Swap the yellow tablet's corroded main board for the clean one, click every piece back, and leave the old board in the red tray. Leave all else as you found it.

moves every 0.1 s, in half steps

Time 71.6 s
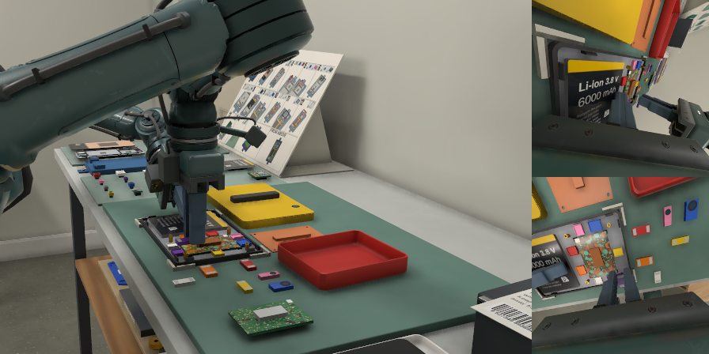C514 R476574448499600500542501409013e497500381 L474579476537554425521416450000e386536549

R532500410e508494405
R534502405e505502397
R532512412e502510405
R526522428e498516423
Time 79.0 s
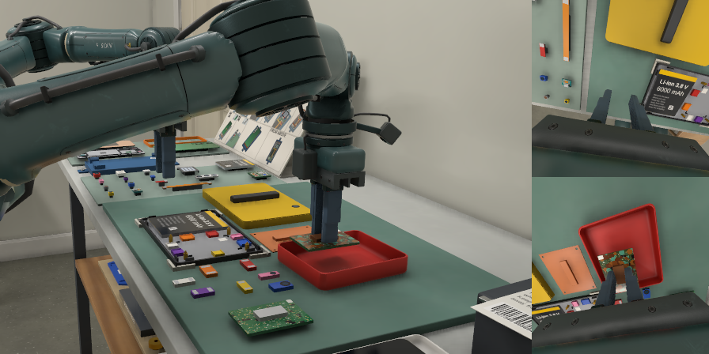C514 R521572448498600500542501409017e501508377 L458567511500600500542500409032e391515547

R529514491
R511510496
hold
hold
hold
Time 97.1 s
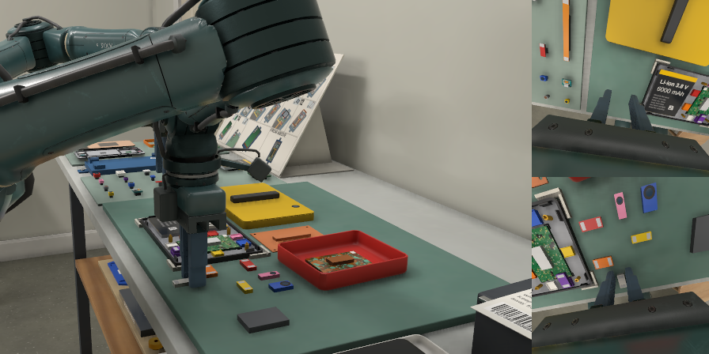C514 R477581432499600500542500409019e500504364 L458567511500600500542500409032e391515547

R500500500500500500481
hold
hold
hold
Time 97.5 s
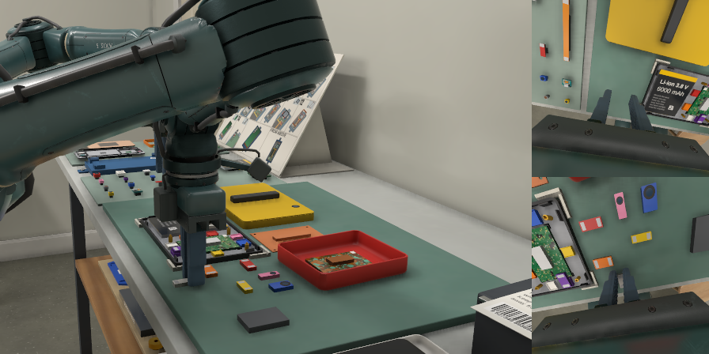C514 R477581432499600500542500409010e500504364 L458567511500600500542500409032e391515547

R500492500
R500478500
R496468517
R490468545
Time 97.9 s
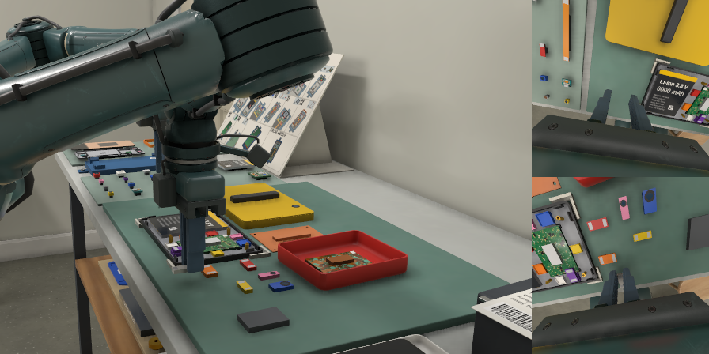C514 R477577433499600500542500409010e499503365 L458567511500600500542500409032e391515547

R485478572e492484574
R481490589e489490592
R479498594e486500596
R481502589e484506586
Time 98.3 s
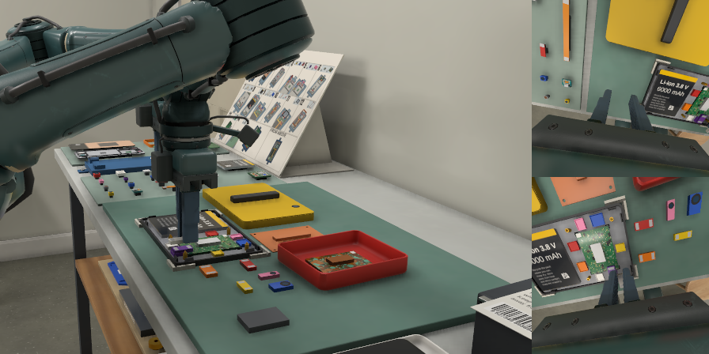C514 R473574454499600499542499409010e497501383 L458567512500600500542500409032e391515547

R485504570
R490510545
R496512523
R499510509
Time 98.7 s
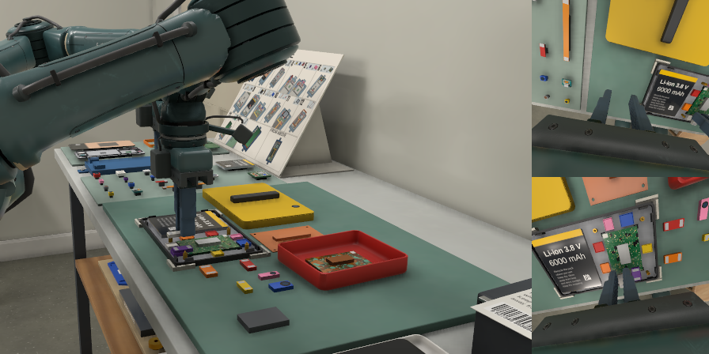C514 R471576462499600499542500409010e495503394 L458567511500600500542500409032e391515547

R501506502
hold
hold
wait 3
R499506498500502500500
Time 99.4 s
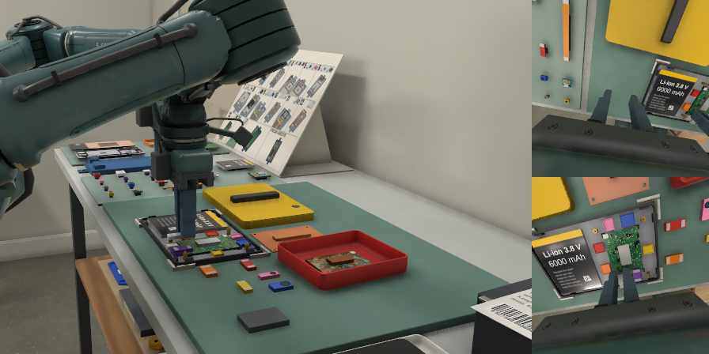C514 R471576462499600500542500409010e495503394 L458567511500600500542500409032e391515547

R497512497
R499514498
R500512500
R500518500
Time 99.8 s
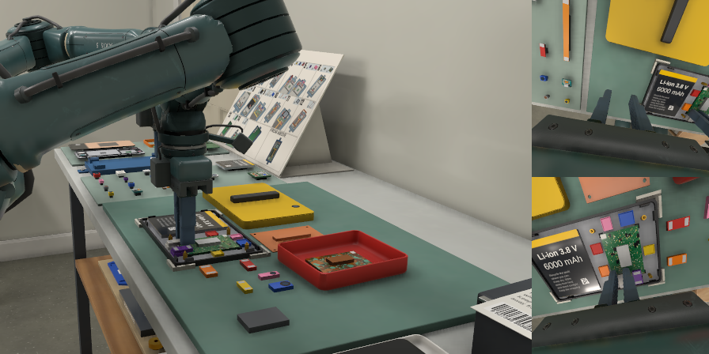C514 R471579462499600500541500409010e495504394 L458567511500600500542500409032e391515547

R499526498
R499528498
hold
hold
R499512498
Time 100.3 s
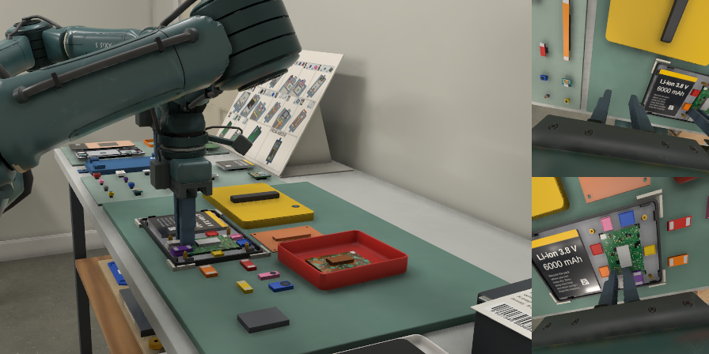C514 R471579462499600500541501409010e495505394 L457567511500600500542500409032e391515547

R499504498
R500500500500500500500
R500500500500500500510
R500500500500500500506
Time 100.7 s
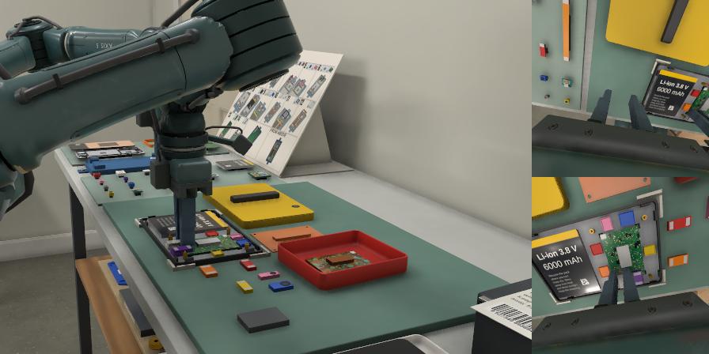C514 R471579462499600500541501409011e495505394 L458567512500600500542500409032e391515547

hold
hold
R498498501
R500484500
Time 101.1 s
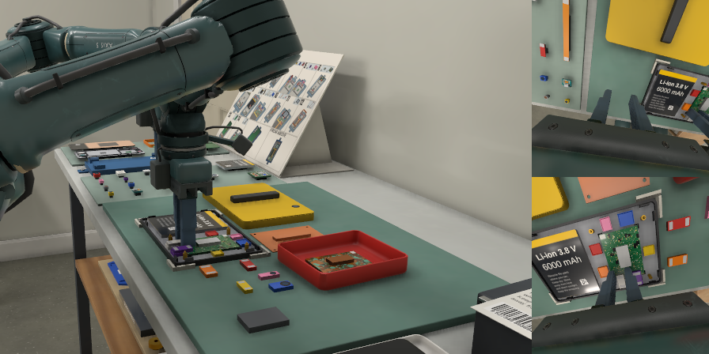C514 R471579462499600500541500409016e495504394 L458567511500600500542500409032e391515547

R505470496500500500509
R529472469
R553482443e516490431
R568492426e518496414
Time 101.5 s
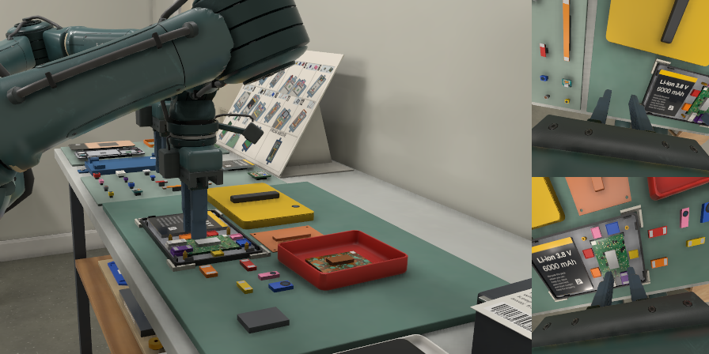C514 R477574456499600500541500409025e497502386 L458567512500600500542500409032e391515547

R573498422e518504407
R574502420498500501500e514510409
R574502420e508514411
R571502423e502514418
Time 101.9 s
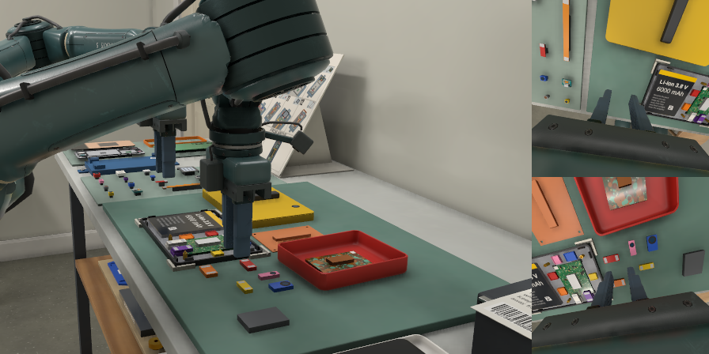C514 R493574439499600500541501409025e500504366 L458567511500600500542500409032e391515547

R563506430e498512428
R544514453
R523522476
R508516493
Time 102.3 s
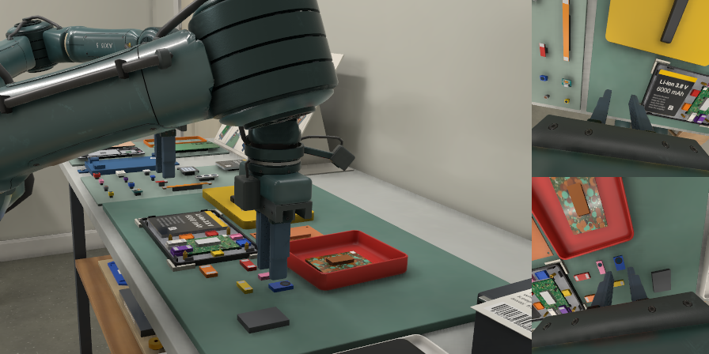C514 R502576428499600500541501409025e500507355 L458567511500600500542500409032e391515547

R502506499
R500500500
R500500500
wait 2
R498510501
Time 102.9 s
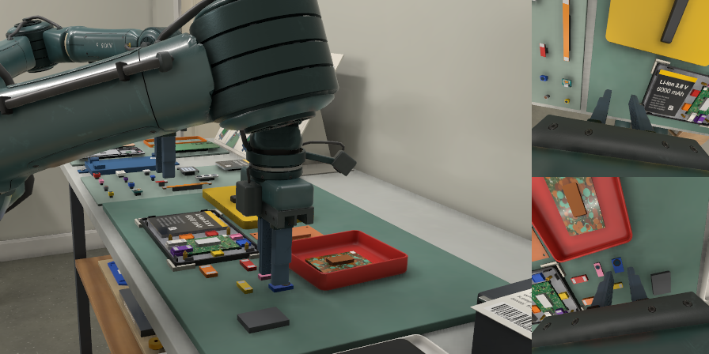C514 R503577428499600500541500409025e500507355 L458567511500600500542500409032e391515547

R496518501500498500500
R496518501
R498512501
hold
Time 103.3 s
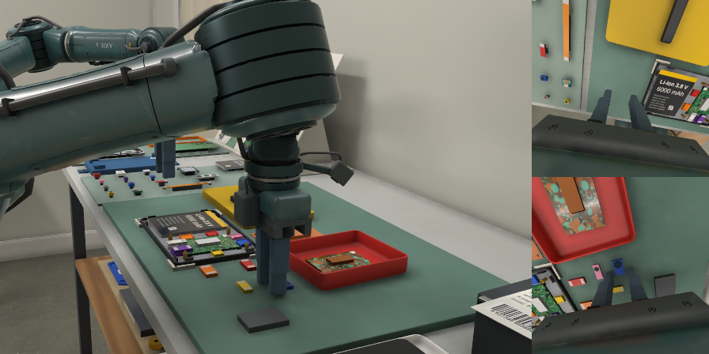C514 R502581428499600500542500409025e500509355 L458567511500600500542500409032e391515547

hold
R500500500500500500475
hold
hold
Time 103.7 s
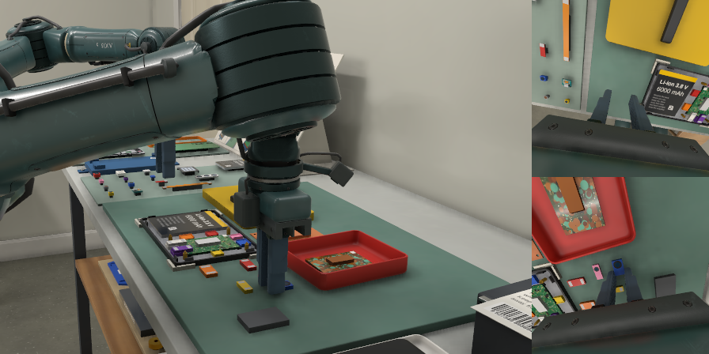C514 R502581428499600500542500409016e500509355 L458567511500600500542500409032e391515547

hold
R500498500
R500488500
R499474503
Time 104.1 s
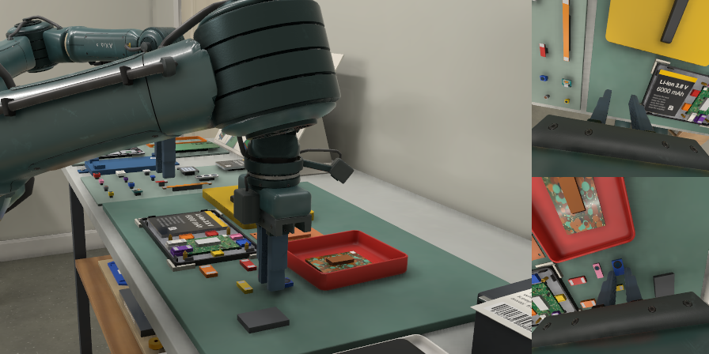C514 R502580428499600500542500409015e500508355 L458567511500600500542500409032e391515547

R492468523
R481470546
R472482567e501482568
R465494580e499486584
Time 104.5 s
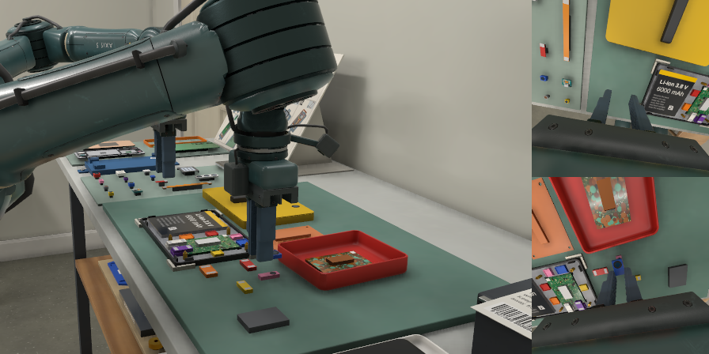C514 R497574439499600499542500409015e500505363 L458567511500600500542500409032e391515547

R463500587e496494589
R463502587e492500589
R467500580
R469502568
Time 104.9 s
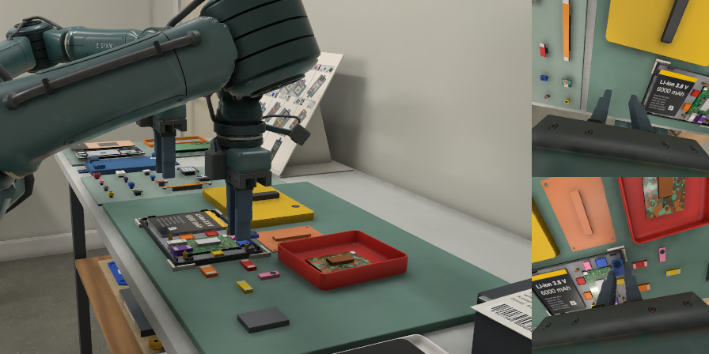C514 R491574455499600499542500409015e498504382 L458567511500600500542500409032e391515547

R480508547
R489512526
R495512510
R499508503500502500500
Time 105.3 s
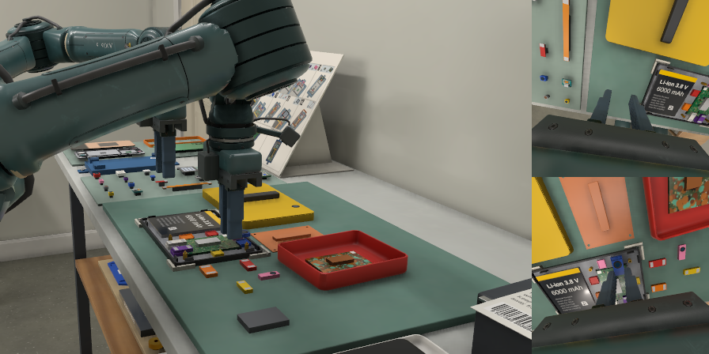C514 R487576462499600500542500409015e497506390 L458567511500600500542500409032e391515547

R500504500
R500502500
hold
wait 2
R498506501
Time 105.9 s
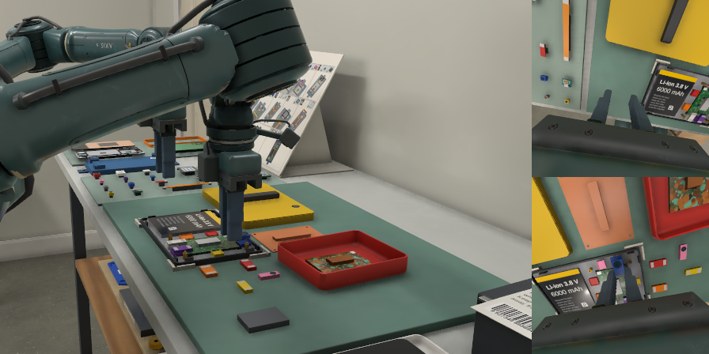C514 R487577462499600499541500409015e497506390 L458567511500600500542500409032e391515547

R498510501
R498512501
R500512500
R500518500
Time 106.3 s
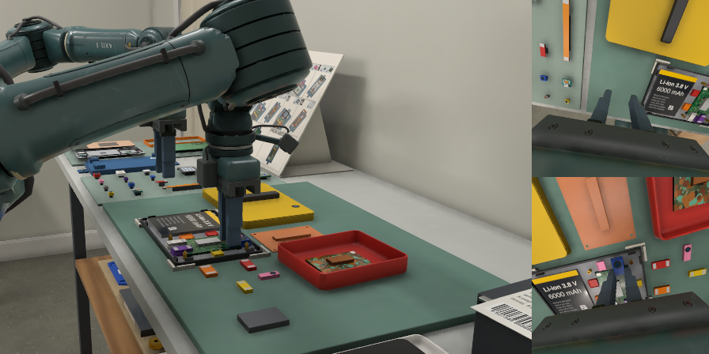C514 R487579462499600500541500409015e498507390 L457567511500600500542500409032e391515547

R500528500
R500530500500498500500
hold
R499526498
hold
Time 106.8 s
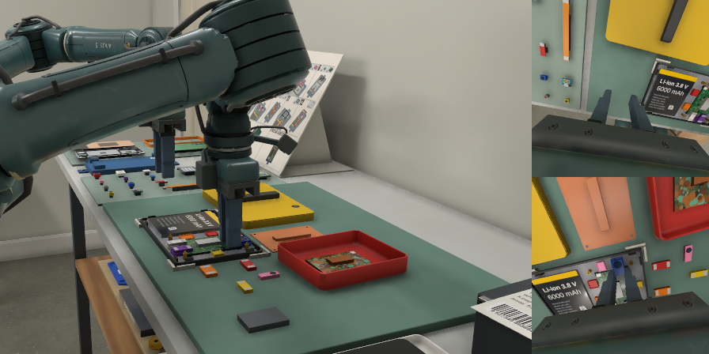C514 R487579462500600501541500409015e498507390 L457567511500600500542500409032e391515547

R499524498
R500514500
R500502500500500500500
R500500500
R500500500500500500510
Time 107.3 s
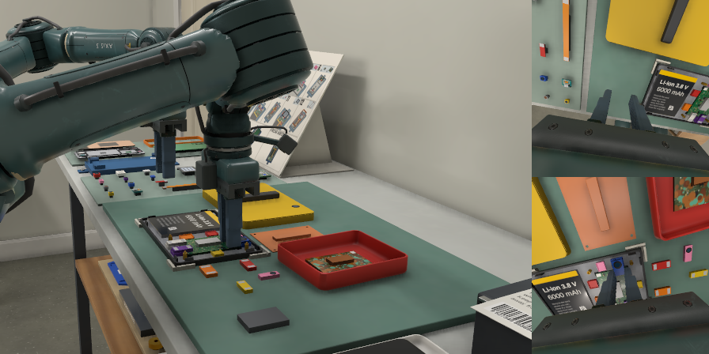C514 R487579462500600501541500409016e498507390 L458567512500600500542500409032e391515547

R500500500500500500506
hold
hold
R500498500
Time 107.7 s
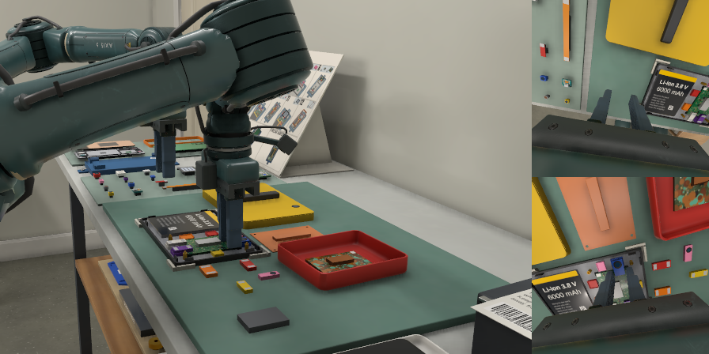C514 R487579462500600500541500409021e498507390 L458567511500600500542500409032e391515547

R500486500
R502474495
R513474472e501478470
R524480446
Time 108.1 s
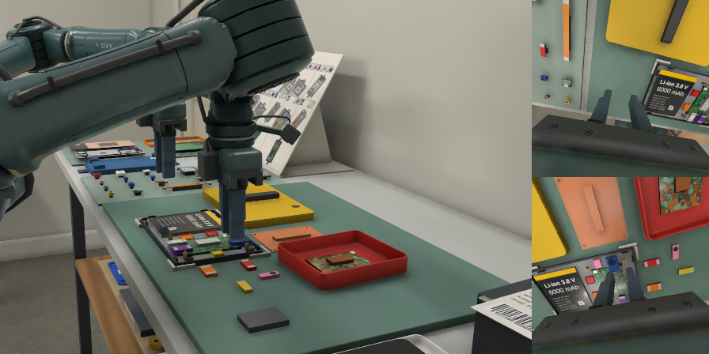C514 R489574458501600501541500409021e498505387 L458567512500600500542500409032e391515547

R534490427499500503500
R538498416499500503497
R536502417
R530506428498500501500
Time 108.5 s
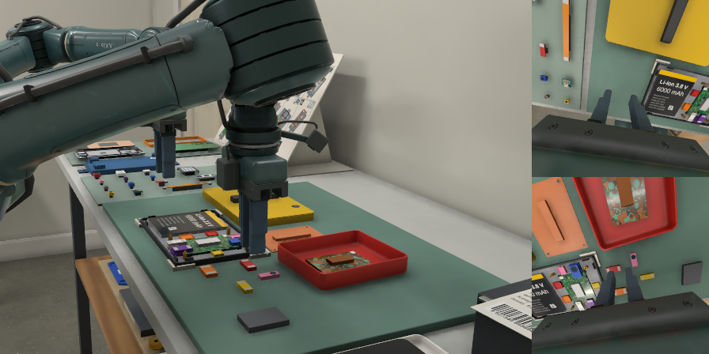C514 R497574441500600501541501409018e500504369 L458567511500600500542500409032e391515547

R520514453
R510520477
R503514490
hold
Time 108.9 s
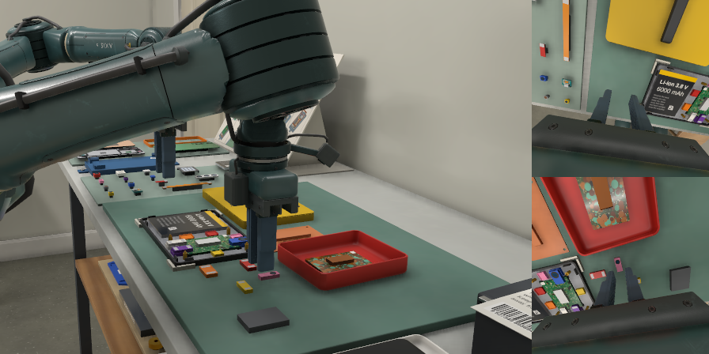C514 R499577436499600500541500409018e500506363 L458567511500600500542500409032e391515547

R500500500
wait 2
R498512501
R498522501
R498520501
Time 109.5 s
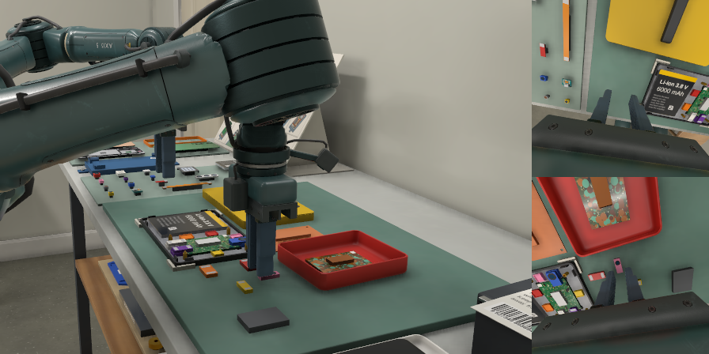C514 R498578436499600500541500409018e501508363 L458567511500600500542500409032e391515547

R500512500
R500506500e499496503
hold
hold
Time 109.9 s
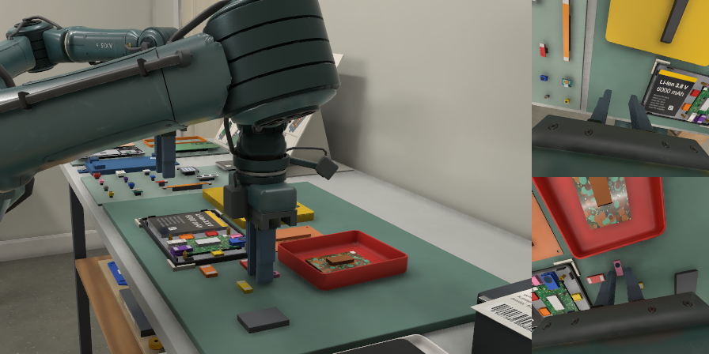C514 R498581436499600500541500409018e501508364 L458567511500600500542500409032e391515547

hold
R500500500500498500481
hold
hold
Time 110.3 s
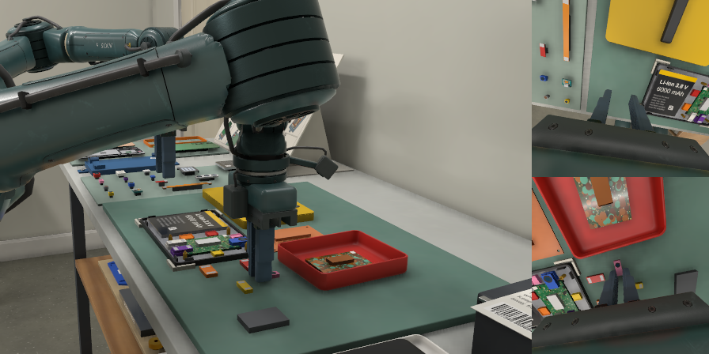C514 R498581436499600500542500409010e501508364 L458567511500600500542500409032e391515547

hold
R500490500
R501474502
R493466520
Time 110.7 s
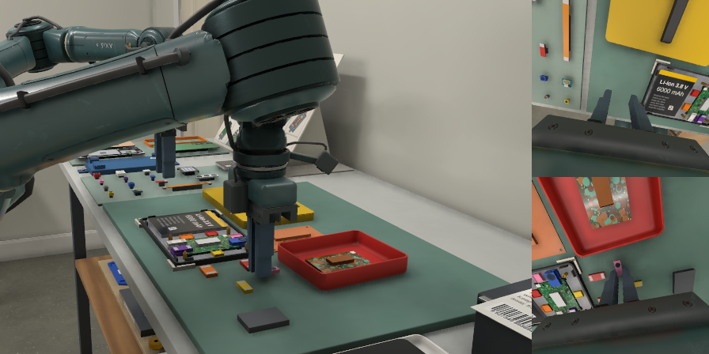C514 R498578436499600500542500409009e501507363 L458567511500600500542500409032e391515547

R479472551
R467480580
R459492593e488492597
R457500598e483496599
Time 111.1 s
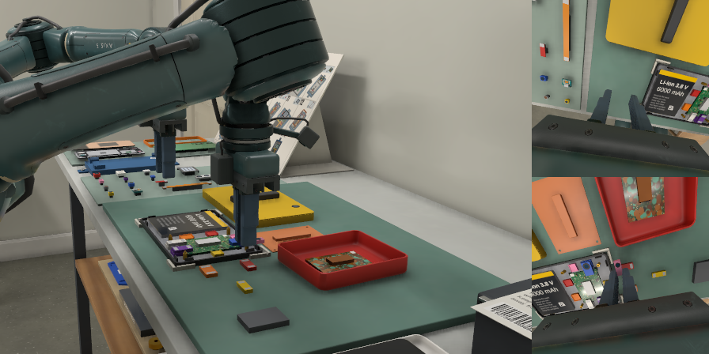C514 R493574448499600499542500409009e499504379 L458567511500600500542500409032e391515547

R460502595e479502594
R467504575
R478510549
R489512526
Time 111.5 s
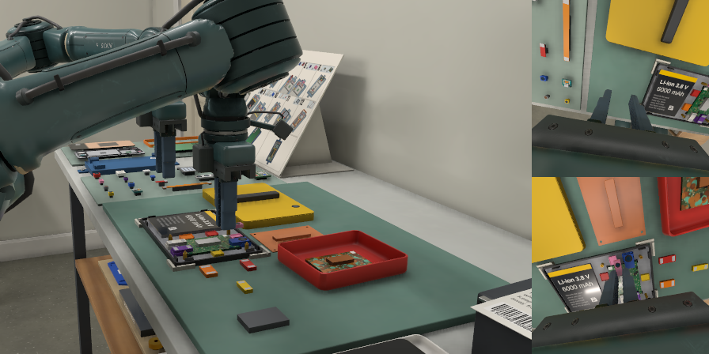C514 R485575467499600499542500409009e495506395 L458567512500600500542500409032e391515547

R497510510
R501506502
hold
hold
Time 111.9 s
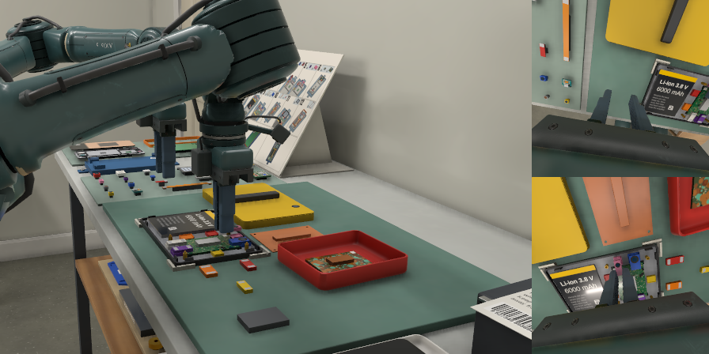C514 R484576469499600499542500409009e495507397 L458567511500600500542500409032e391515547

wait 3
R499506498
R499510498500502500500
R499512498
R500512500
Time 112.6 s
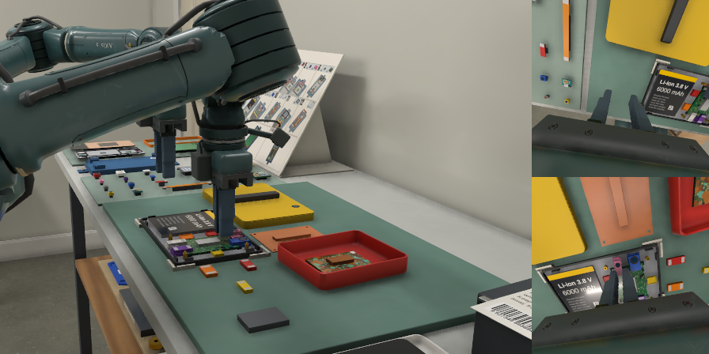C514 R484578469499600499541500409009e495507397 L458567511500600500542500409032e391515547

R500518500
R500526500
R499526498
R499526498499498503500
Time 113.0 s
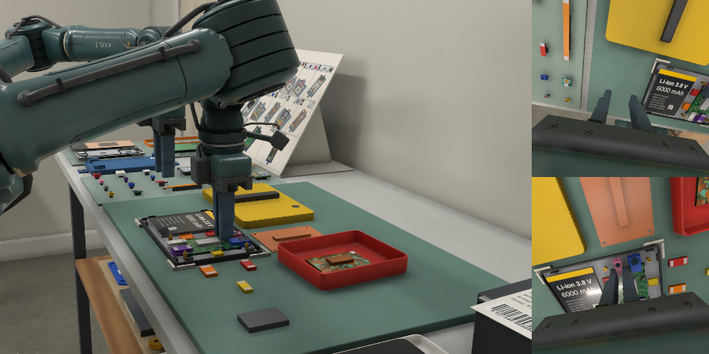C514 R484579469500600500541500409009e495508397 L457567511500600500542500409032e391515547

hold
hold
R499514498499500503500
R500502500500500500500
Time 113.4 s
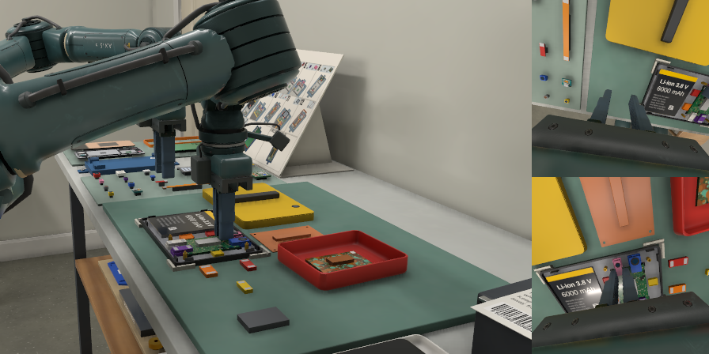C514 R484579469499600501541501409009e496508396 L457568511500600500542500409032e391515547

R500500500
R500500500500500500510
R500500500500500500506
hold
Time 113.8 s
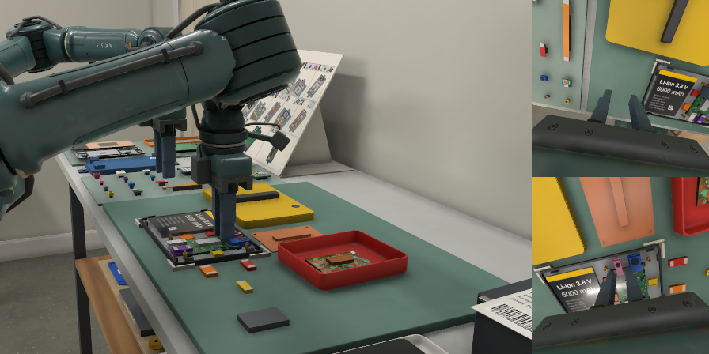C514 R484579469499600500541501409018e496508396 L458567511500600500542500409032e391515547

hold
R500496500
R500484500
R501472497500502500506
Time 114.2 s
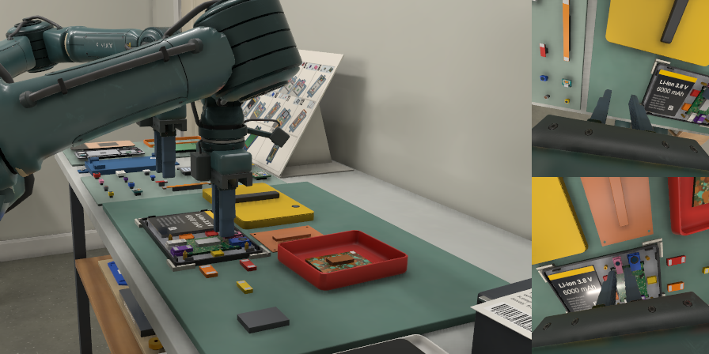C514 R484578469500600500541500409015e495507396 L458567511500600500542500409032e391515547

R503474492501512502500
R506482487501522504500
R507492484502530506500
R507496484502534506500e504490477
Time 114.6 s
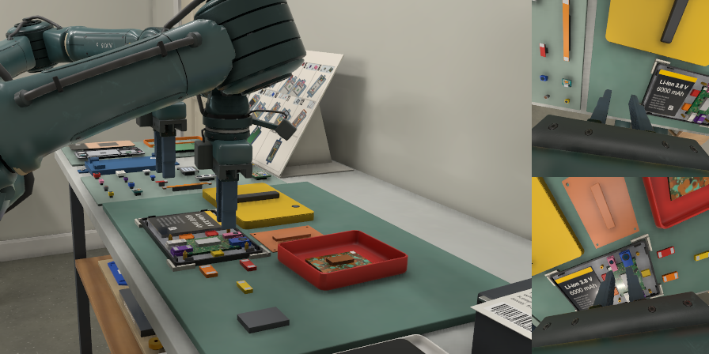C514 R486573466497600502524503403021e496505392 L458567511500600500542500409032e391515547

R506500483503536507500e504490477
R506500483503536507500
R508500482502536506500
R508500482502534506500
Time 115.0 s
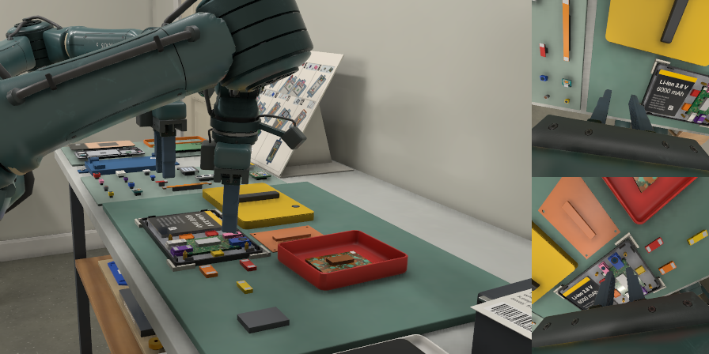C514 R487573462493600505501505400021e497503387 L458567511500600500542500409032e391515547

R508500482502534506500
R509500484503536507500
R507500484501534508500
R506500483500534506500
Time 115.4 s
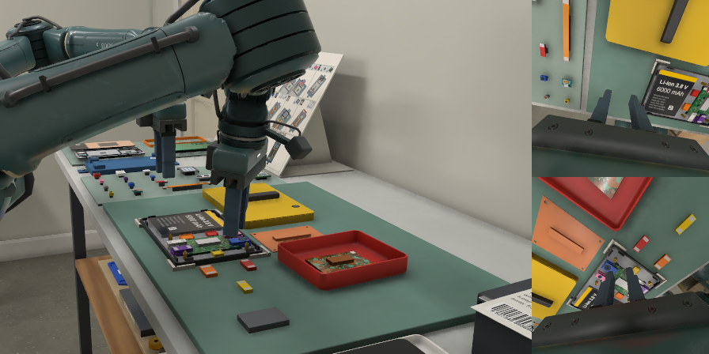C514 R489573458489599508471505404021e498503381 L458567511500600500542500409032e391515547

R508500482502536506500
R508500482502536506500
R508500482502534506500
R509500484503534507500e500492472
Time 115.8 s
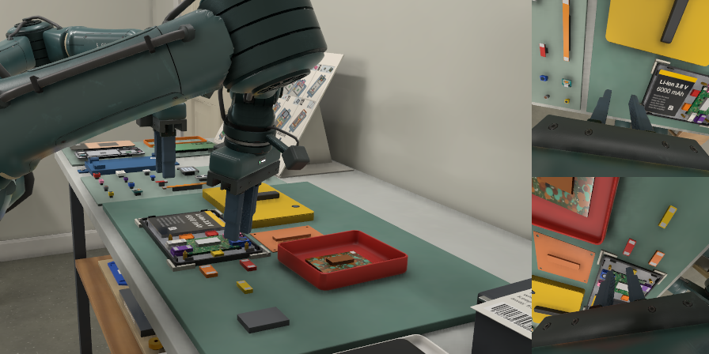C514 R490573454488598513447505416021e499503375 L458567511500600500542500409032e391515547

R509500484503534507500
R508500482502536506500
R508498482502536506500
R509500484502534506500
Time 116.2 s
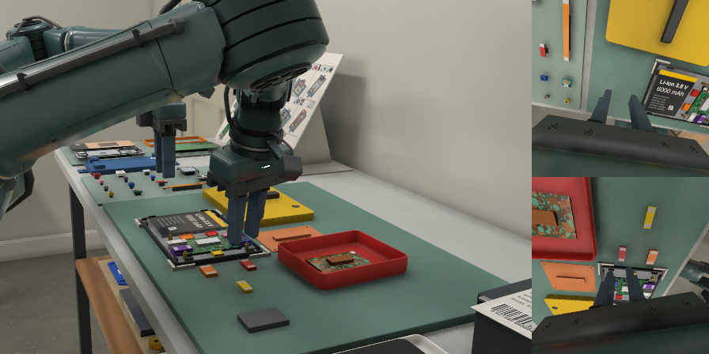C514 R492573451488598518426503433021e499501369 L458567511500600500542500409032e391515547

R509502484503534507500
R508502486503534507500
R506502489500534506500
R505504490500530504500
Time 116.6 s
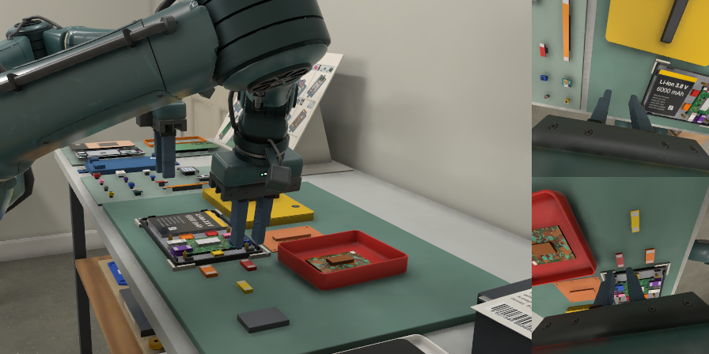C514 R494573448488597522411499454021e499501364 L458567511500600500542500409032e391515547

R505514490501518502500
R505520490e500502494
R502516493
hold
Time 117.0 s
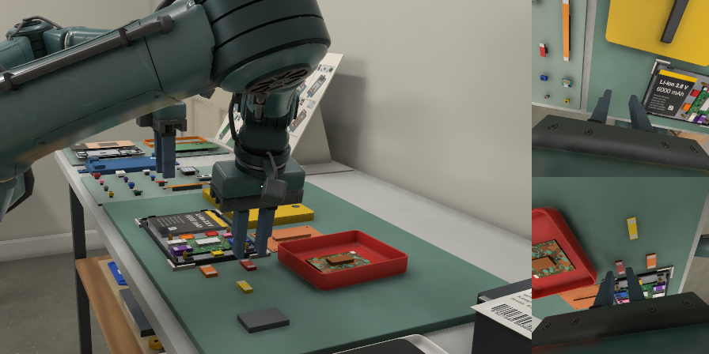C514 R494576446489597523409499459021e498501362 L458567511500600500542500409032e391515547

R500500500500500500500
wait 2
R499512498
R497522499500498500500
R497520499
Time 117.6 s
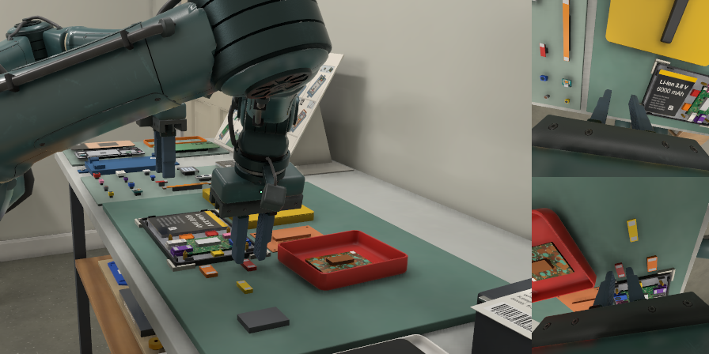C514 R494579446488597523409499458021e499502362 L458567511500600500542500409032e391515547

R498512501
hold
hold
R500500500500500500479
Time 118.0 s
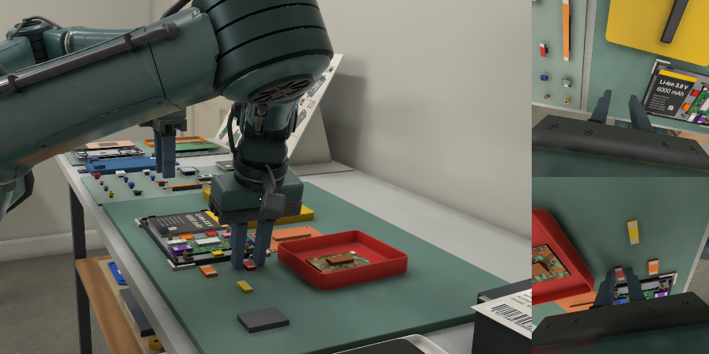C514 R494580446488597523409499458021e499503363 L458567511500600500542500409032e391515547

hold
hold
hold
R500498500
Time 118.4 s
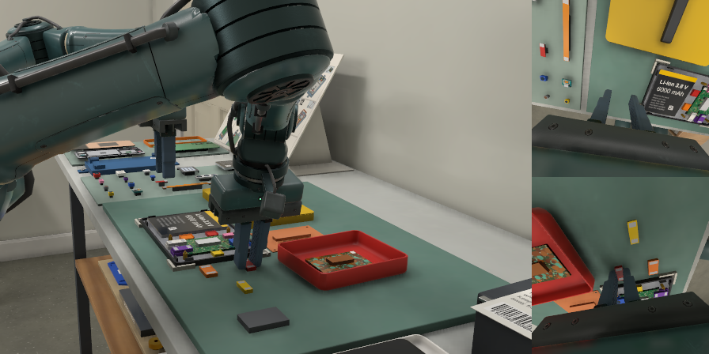C514 R494580446488597523409499458011e499503363 L458567511500600500542500409032e391515547

R500486500
R500474504
R488468524
R476470548
